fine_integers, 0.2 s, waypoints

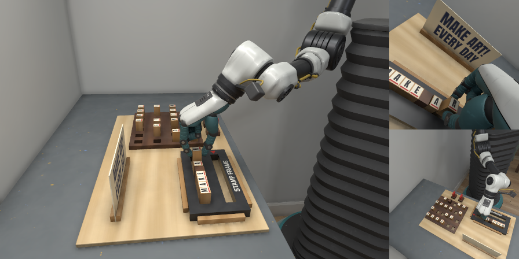R 551 -326 71, 0 0 -100, 72 -70 0, 7, tips 16 32 124, 15 62 125, 7 45 63, -10 43 56, -22 42 51. Base. Camera 968 -14 387, -71 -54 -45, -62 79 3
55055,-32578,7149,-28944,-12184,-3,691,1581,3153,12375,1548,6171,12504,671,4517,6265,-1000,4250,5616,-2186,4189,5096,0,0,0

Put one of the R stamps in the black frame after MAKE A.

54949,-32543,6757,-29322,-12494,-245,0,1700,4123,12087,1718,5194,12239,668,4519,6256,-1012,4276,5609,-2117,4124,5097,2,4,5
